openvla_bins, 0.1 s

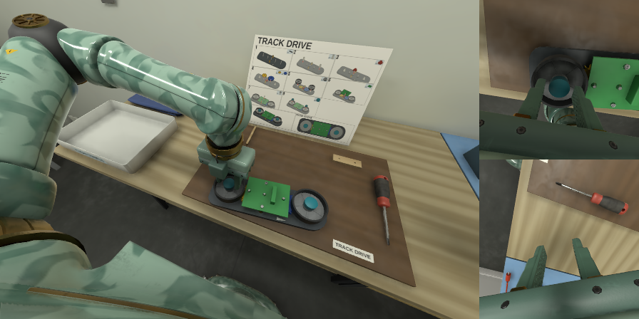R 436 85 234, 0 62 78, -18 -77 61, 39. L -28 54 407, 0 63 77, 91 31 -26, 40. Base. Camera 425, 0 -63 -78

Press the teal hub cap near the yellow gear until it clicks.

128 128 128 128 128 128 90 128 128 128 129 128 128 93 128 128 128
